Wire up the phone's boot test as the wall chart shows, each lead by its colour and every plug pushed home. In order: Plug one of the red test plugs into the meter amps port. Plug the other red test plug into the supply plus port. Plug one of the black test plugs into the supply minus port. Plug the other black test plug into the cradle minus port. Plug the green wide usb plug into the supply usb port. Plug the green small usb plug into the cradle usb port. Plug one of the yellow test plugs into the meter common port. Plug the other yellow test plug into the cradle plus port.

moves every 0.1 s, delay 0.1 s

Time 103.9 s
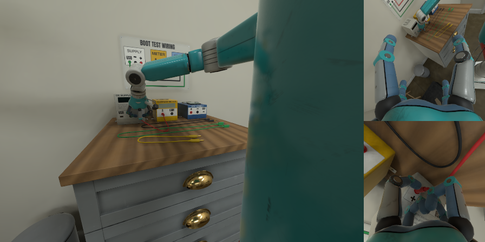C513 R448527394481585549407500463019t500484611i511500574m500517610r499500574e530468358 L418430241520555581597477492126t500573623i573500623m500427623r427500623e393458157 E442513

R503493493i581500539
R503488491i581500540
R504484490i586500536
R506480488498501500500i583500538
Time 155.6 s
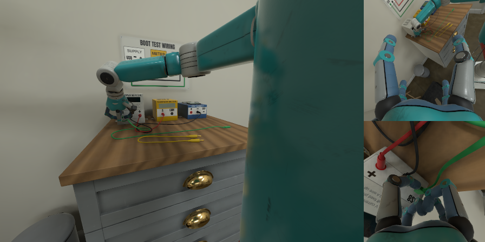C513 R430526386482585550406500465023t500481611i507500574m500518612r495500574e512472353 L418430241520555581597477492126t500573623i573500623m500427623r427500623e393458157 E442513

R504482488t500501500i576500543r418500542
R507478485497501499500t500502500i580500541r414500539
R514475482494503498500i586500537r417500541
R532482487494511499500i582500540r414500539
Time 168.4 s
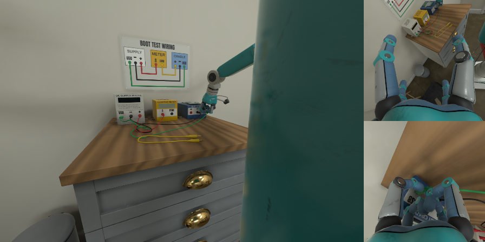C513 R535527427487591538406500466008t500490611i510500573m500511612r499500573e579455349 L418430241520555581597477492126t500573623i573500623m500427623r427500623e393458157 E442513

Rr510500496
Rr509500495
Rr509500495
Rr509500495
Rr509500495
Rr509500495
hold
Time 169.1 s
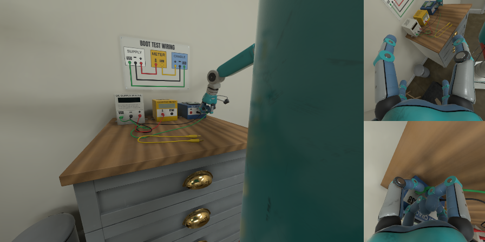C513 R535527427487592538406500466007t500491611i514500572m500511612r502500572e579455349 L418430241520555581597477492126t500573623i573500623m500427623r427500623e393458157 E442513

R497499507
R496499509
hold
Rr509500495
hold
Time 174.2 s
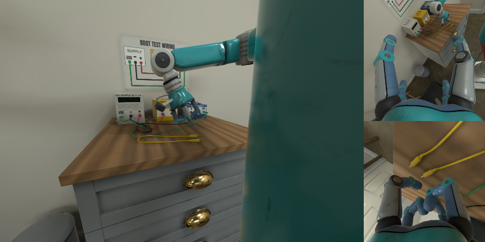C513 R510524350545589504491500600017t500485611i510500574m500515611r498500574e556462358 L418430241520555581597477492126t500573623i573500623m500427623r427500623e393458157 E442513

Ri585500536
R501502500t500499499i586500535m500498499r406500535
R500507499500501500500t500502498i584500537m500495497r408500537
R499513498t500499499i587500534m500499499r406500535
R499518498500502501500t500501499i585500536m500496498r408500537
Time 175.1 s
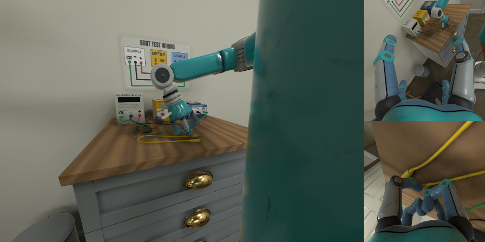C513 R509536350545589503493500600010t500487610i506500574m500510609r494500574e554467359 L418430241520555581597477492126t500573623i573500623m500427623r427500623e393458157 E442513

R501504501i585500539r411500536
R501501501t500499501i589500535r416500540
Ri585500538m500503501r411500536
Ri583500540
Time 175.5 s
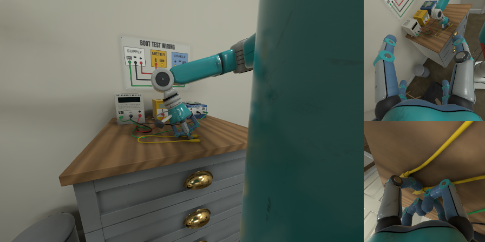C513 R509536351545589503493500600014t500485610i506500574m500513610r494500574e554468359 L418430241520555581597477492126t500573623i573500623m500427623r427500623e393458157 E442513

Ri585500538m500504501
Rt500497500i590500534m500499500r410500535
R501500500t500503497i588500536m500491495r412500537
R502500499t500509494i584500540m500483488r416500540
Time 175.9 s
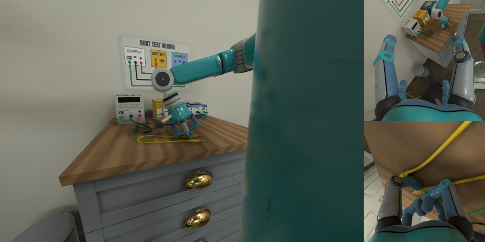C513 R509536351545589503493500600014t500485609i506500574m500512609r494500574e554468359 L418430241520555581597477492126t500573623i573500623m500427623r427500623e393458157 E442513

R502499498t500514490i579500543m500478481r421500543
R501498498t500512492i575500545m500482486r425500545
Rt500509494i572500546m500487491r428500547
R500498499t500507496i569500548m500491495r431500548
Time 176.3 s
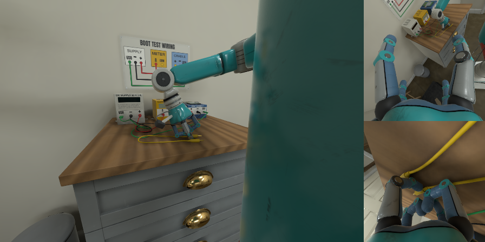C513 R509536350545589503493500600007t500487609i506500574m500507607r494500574e554467359 L418430241520555581597477492126t500573623i573500623m500427623r427500623e393458157 E442513

Rt500507496m500492495
Rt500506496
hold
R501497500t500507496m500490494
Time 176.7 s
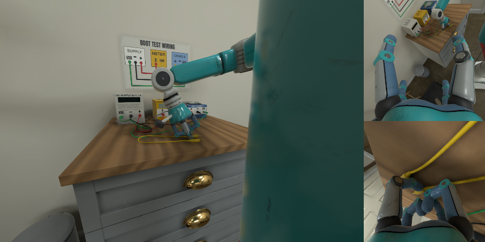C513 R509536350545589503493500600007t500487610i506500574m500507609r494500574e554467359 L418430241520555581597477492126t500573623i573500623m500427623r427500623e393458157 E442513

R501493500
R500486500
R500477502500497500500
R499474507500492500500
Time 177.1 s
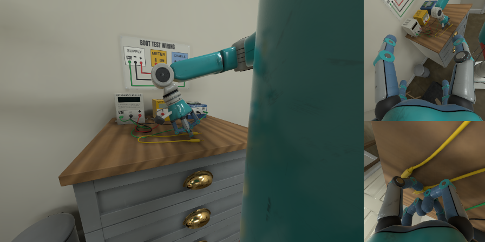C513 R509531350545589504491500600006t500488611i506500574m500507610r494500574e555465358 L418430241520555581597477492126t500573623i573500623m500427623r427500623e393458157 E442513

R496477515500484500500
R493483521500477499500m500489492
R492488524501473499500
R492490524501472500500
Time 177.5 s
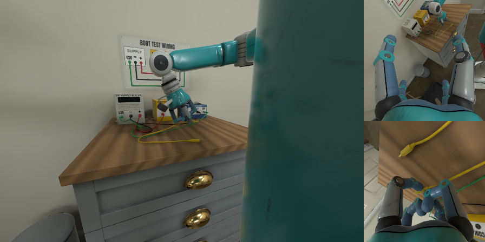C513 R506523359542589518461500592006t500488611i506500574m500508610r494500574e555463358 L418430241520555581597477492126t500573623i573500623m500427623r427500623e393458157 E442513

R493492525501472500500
R493494525500472500500
R492496525500472500500
R492497525501472499500e507495498
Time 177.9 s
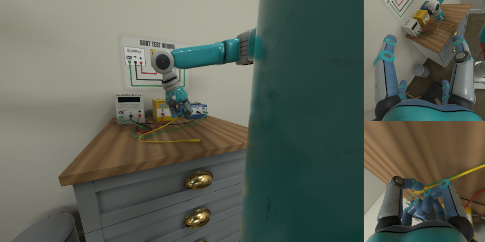C513 R502521370531589533427500568006t500488611i506500574m500507610r494500574e557462357 L418430241520555581597477492126t500573623i573500623m500427623r427500623e393458157 E442513

R493499525501472499500e509493497
R493499526501472500500e510496497
R493500525500472500500
R493501526500472500500
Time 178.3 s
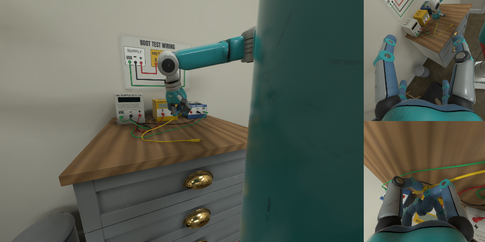C513 R498522382515589543405500533006t500488611i506500574m500507610r494500574e561460356 L418430241520555581597477492126t500573623i573500623m500427623r427500623e393458157 E442513

R492502526501471500500
R492503526501472500500
R492505525501473500500
R493507525500475500500t500508494m500488490
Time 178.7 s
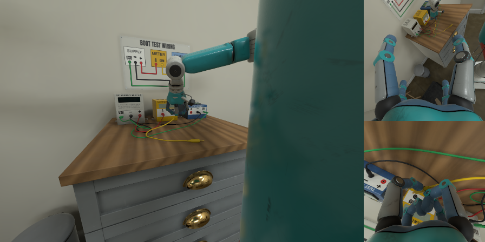C513 R493524393496589546400500491006t500488611i506500574m500507610r494500574e565460355 L418430241520555581597477492126t500573623i573500623m500427623r427500623e393458157 E442513

R493508522500479500500t500507495
R495508518501484500500m500489490
R496505512501489500500
R498502507500494500500
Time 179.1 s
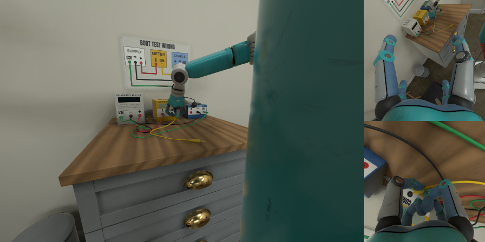C513 R490527401485589544406500467006t500487611i506500574m500507610r494500574e565462356 L418430241520555581597477492126t500573623i573500623m500427623r427500623e393458157 E442513

hold
hold
R501499499
hold
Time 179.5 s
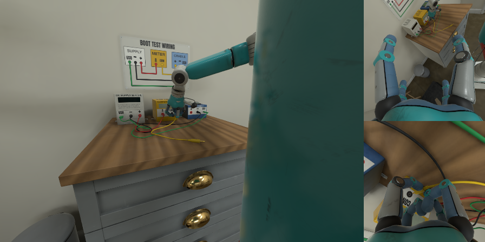C513 R490528402484589543406500465006t500487611i506500574m500507610r494500574e565462356 L418430241520555581597477492126t500573623i573500623m500427623r427500623e393458157 E442513

R501498500
R501497502498500499500
R501495504496500499500
R500495504496499499500
R500496503497499499500
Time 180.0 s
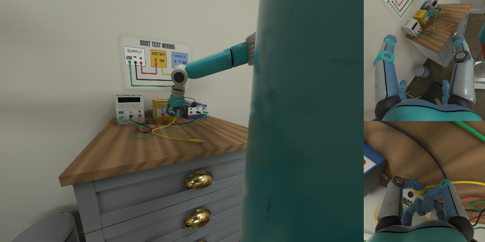C513 R490527403485590540406500465006t500488611i506500574m500507610r494500574e564462356 L418430241520555581597477492126t500573623i573500623m500427623r427500623e393458157 E442513

R499498503
R498500504
R498500504
R498500503
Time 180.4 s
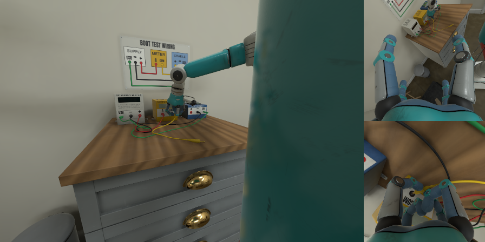C513 R489527405485591538407500464006t500487611i506500574m500507610r494500574e562463356 L418430241520555581597477492126t500573623i573500623m500427623r427500623e393458157 E442513

R498500503
R498499503
R498499503
R499499504
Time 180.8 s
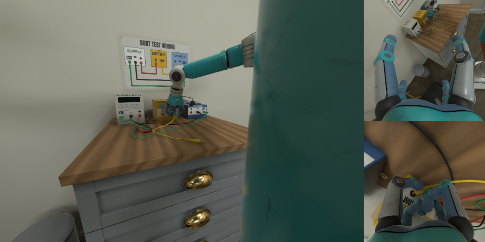C513 R488527406485591538407500465006t500488611i506500574m500507610r494500574e561463357 L418430241520555581597477492126t500573623i573500623m500427623r427500623e393458157 E442513

R499498504
R499498504t500508494m500488491
R499498504t500510492m500486489
R500499500t500512490m500483485r430500548
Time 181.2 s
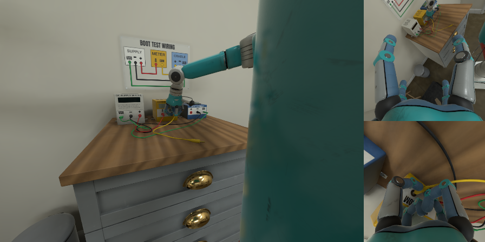C513 R488527408485591538407500464006t500488611i506500574m500507610r494500574e560464357 L418430241520555581597477492126t500573623i573500623m500427623r427500623e393458157 E442513

Rt500513489m500482483
Rt500514489m500480483
Rm500480482
hold
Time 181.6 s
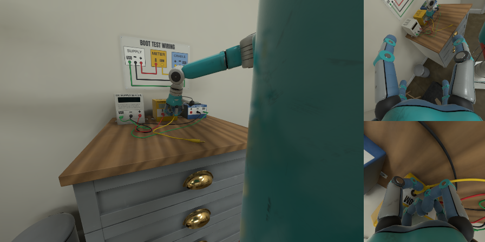C513 R488527407485591538406500465006t500488611i506500574m500507610r494500574e560464357 L418430241520555581597477492126t500573623i573500623m500427623r427500623e393458157 E442513

hold
R501499500t500515488r450500552
Rr493500538
Rr510500505
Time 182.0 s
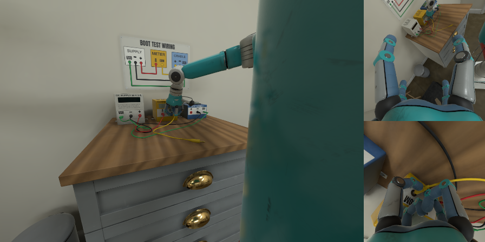C513 R488527407485591538406500465006t500488612i506500574m500507610r494500574e560464357 L418430241520555581597477492126t500573623i573500623m500427623r427500623e393458157 E442513

Rr509500497
Ri567500548r510500496
Rr509500496
hold
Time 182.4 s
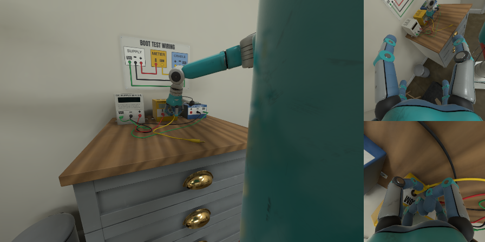C513 R488527407485591538407500465005t500489612i511500573m500508611r499500573e560464357 L418430241520555581597477492126t500573623i573500623m500427623r427500623e393458157 E442513

hold
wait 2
R500499500505500502500
R500498501509500503500
R500498502511500504500
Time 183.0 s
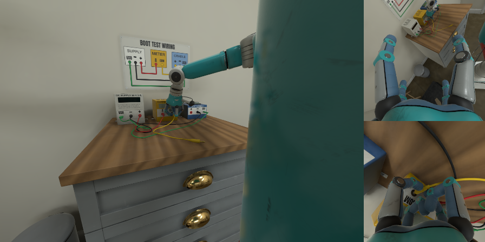C513 R488527407484589543406500465006t500488612i512500573m500507611r500500572e562463357 L418430241520555581597477492126t500573623i573500623m500427623r427500623e393458157 E442513

R500498503511500504500
R499499503505500502500
R499498505499500500500
R498498506
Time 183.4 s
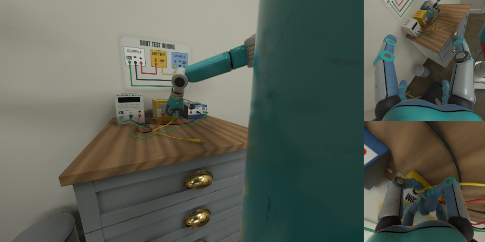C513 R488527408481584551406500465006t500488612i512500573m500507611r500500572e563463357 L418430241520555581597477492126t500573623i573500623m500427623r427500623e393458157 E442513

R497499508499500500500
R497499509
R497499509
R497499510
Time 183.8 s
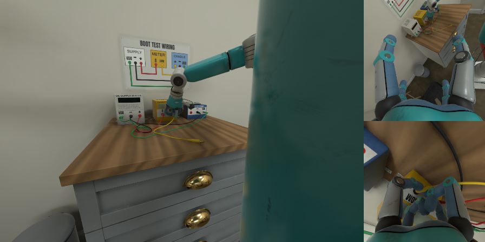C513 R487527410481585550406500465006t500488611i512500573m500507610r500500572e562464357 L418430241520555581597477492126t500573623i573500623m500427623r427500623e393458157 E442513

R497500511
R497500510500500500500
R497500510r509500495
R497500510r509500495
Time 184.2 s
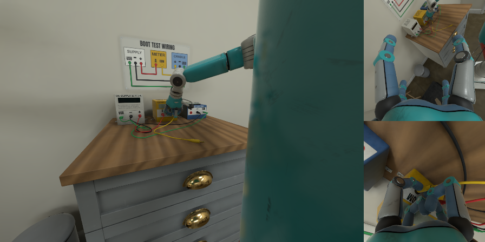C513 R486527411481585550406500465006t500488611i513500572m500507610r501500572e561465358 L418430241520555581597477492126t500573623i573500623m500427623r427500623e393458158 E442513

Rr509500495
Rr509500495
Rr509500495
R498501509
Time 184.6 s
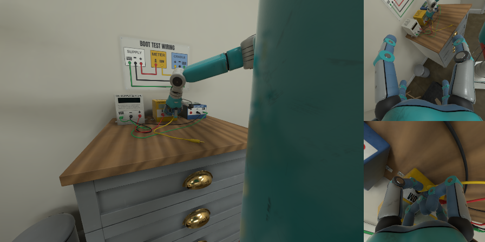C513 R486527411481584550406500465006t500488612i514500572m500507610r502500572e561465358 L418430241520555581597477492126t500573623i573500623m500427623r427500623e393458158 E442513

R497502511502500501500
R497502512504500502500
R497502511503500501500
hold
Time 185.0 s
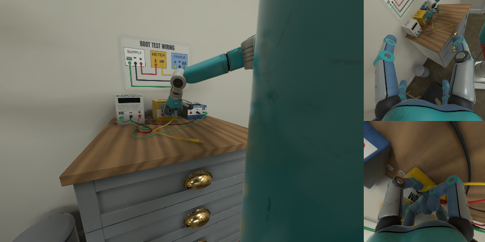C513 R486527412479581555407499465006t500488612i516500571m500507610r504500571e562465358 L418430241520555581597477492126t500573623i573500623m500427623r427500623e393458158 E442513

hold
R499501507
R500501504
R501500502r509500495
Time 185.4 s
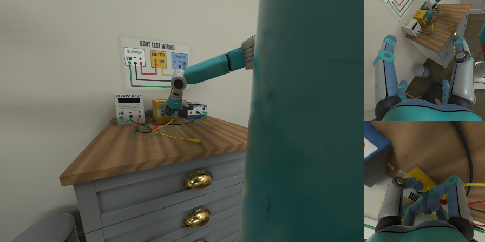C513 R486527412479581555406499465006t500488612i516500571m500507610r504500571e562464357 L418430241520555581597477492126t500573623i573500623m500427623r427500623e393458157 E442513

R501500500
R502500498
R502500497
hold
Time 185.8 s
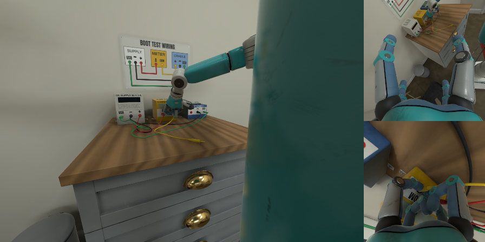C513 R487527411479581555406499465006t500489612i516500571m500508611r504500571e563464356 L418430241520555581597477492126t500573623i573500623m500427623r427500623e393458157 E442513

hold
hold
R502500495
R503500493
R504500490
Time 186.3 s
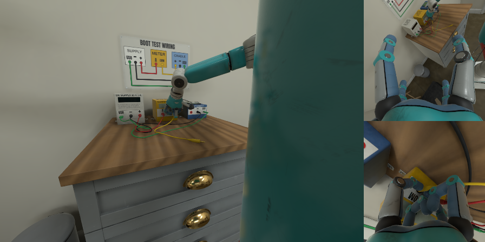C513 R487527411479581555406499465006t500488612i516500571m500507611r504500571e563464356 L418430241520555581597477492126t500573623i573500623m500427623r427500623e394458157 E442513

R505500487
R506500485
R506500484
R505499487497500499500
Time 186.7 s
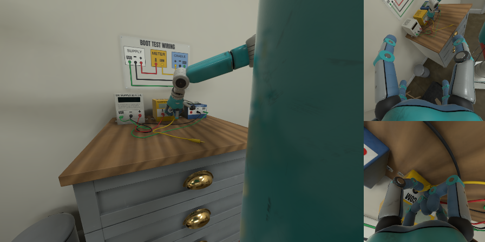C513 R488527406479581554406499465006t500489612i516500571m500508611r504500571e566463356 L418430241520555581597477492126t500573623i573500623m500427623r427500623e393458157 E442513

R504498490495500498500
R502498492492500497500
R501498494491500497500
R500498496492500497500
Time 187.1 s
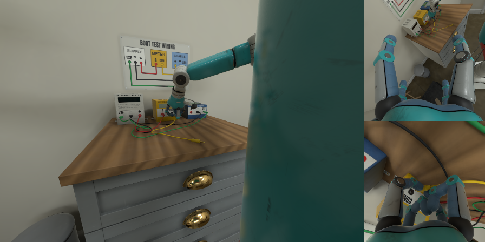C513 R490527402483588544406499465006t500488612i516500571m500507611r504500571e565462356 L418430241520555581597477492126t500573623i573500623m500427623r427500623e393458157 E442513

R501499497495500498500
R501499499497500499500
hold
hold
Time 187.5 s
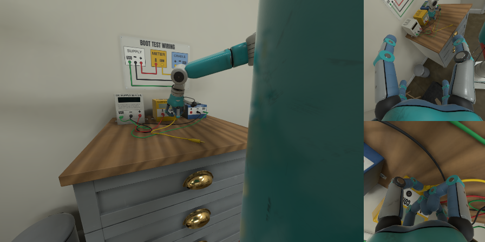C513 R490527402484590541406500465006t500488612i516500571m500508611r504500571e564462356 L418430241520555581597477492126t500573623i573500623m500427623r427500623e393458157 E442513

hold
R500498501503500501500
R499498503505500501500
R500498504507500502500
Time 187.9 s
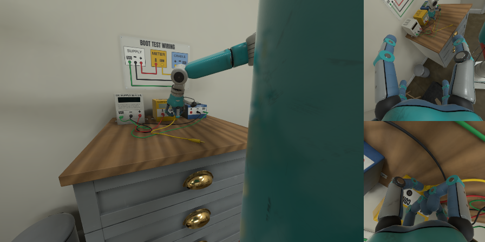C513 R489527403484588544406500465005t500489612i516500571m500508611r504500571e565462356 L418430241520555581597477492126t500573623i573500623m500427623r427500623e393458157 E442513

R499498504508500503500
R500498504507500502500
R500498503504500502500
R500498501502500501500
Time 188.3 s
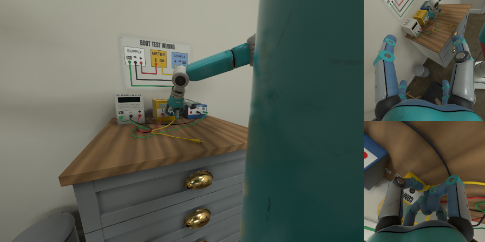C513 R489527404480583552406500465006t500488612i516500571m500507611r504500571e566462356 L418430241520555581597477492126t500573623i573500623m500427623r427500623e393458157 E442513

R501498500
hold
hold
hold
R501498502498500499500
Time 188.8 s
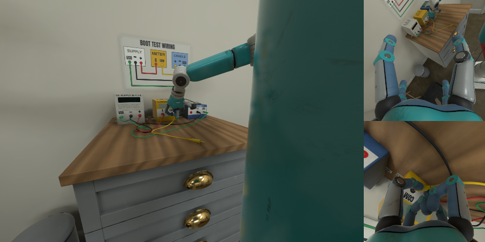C513 R489526405480583552406500465006t500489612i516500571m500508611r504500571e566462355 L418430241520555581597477492126t500573623i573500623m500427623r427500623e393458157 E442513

R501497503496500499500
R501497503
R500498503498500500500
R499500503
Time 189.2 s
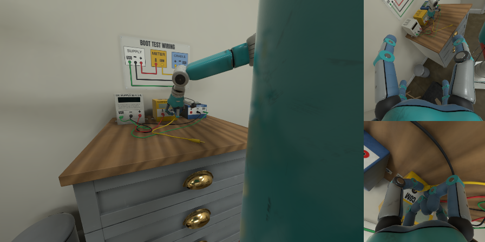C513 R489526406481585549406500465006t500488612i516500571m500508611r504500571e565462356 L418430241520555581597477492126t500573623i573500623m500427623r427500623e393458157 E442513

R498500503
R498500503
R498500503
R498500503
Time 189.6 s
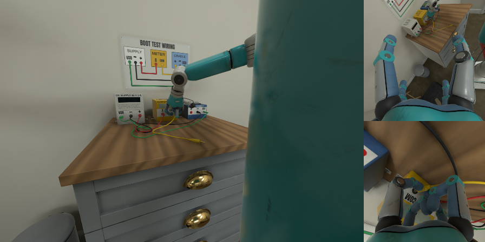C513 R488527407481585548406500465006t500488612i516500571m500508611r504500571e564463356 L418430241520555581597477492126t500573623i573500623m500427623r427500623e393458157 E442513

R499499504
R499499504
R498498505501500500500
R499498507
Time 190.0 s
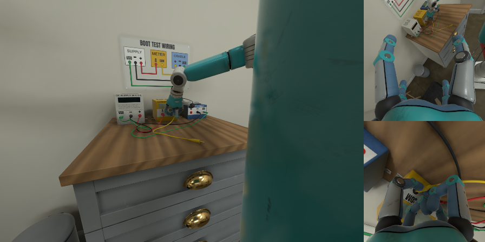C513 R487527409482585549406500465006t500489612i516500571m500508611r504500571e562464357 L418430241520555581597477492126t500573623i573500623m500427623r427500623e393458157 E442513

R500499499500500500500
hold
hold
hold
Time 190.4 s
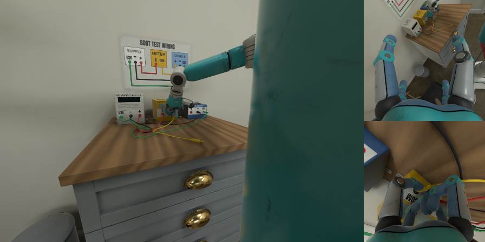C513 R487527409482585549406500465006t500488612i516500571m500507611r504500571e563464357 L418430241520555581597477492126t500573623i573500623m500427623r427500623e393458157 E442513

hold
hold
R500498499504500501500
R500498500509500503500
